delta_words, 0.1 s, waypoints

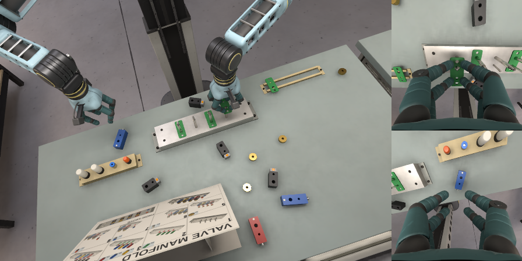R -376 589 356, 0 100 0, -100 0 -7, 28, tips 18 -22 131, 19 22 131, -19 21 131, -19 -22 131. L 7 647 404, 0 100 1, -96 0 -29, 11, tips 19 14 130, 19 -13 130, -19 -13 130, -19 14 130. Base. Camera 763, -12 89 43, 99 14 0

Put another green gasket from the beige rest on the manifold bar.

R right 1 tipaway 0 close 1t500501500i500500500m500500500r500500500 L down 13 tipnear 1 cw 1 tipright 1 close 11t500498499i500503499m500504499r500496498 B500500500
